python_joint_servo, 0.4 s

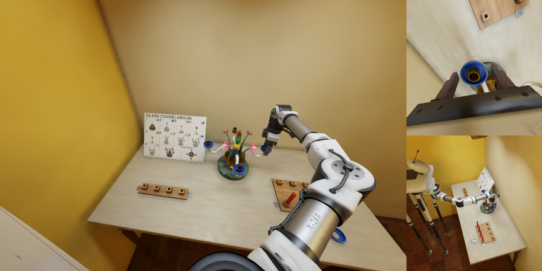R joints 39 97 -97 62 -79 87 -69, 885 -87 969, -1 2 -100, -100 -2 1, 74. Torso joints 680. Base. Camera 250 32 1485, 73 29 -62, 37 -93 0
arm.servo_j([0.676, 1.698, -1.690, 1.075, -1.376, 1.527, -1.205])
arm.gripper.move(0.074)
torso.move(0.680)
base.move(0.000, 0.000, 0.000)

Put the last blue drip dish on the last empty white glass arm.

arm.servo_j([0.673, 1.727, -1.672, 1.062, -1.359, 1.559, -1.212])
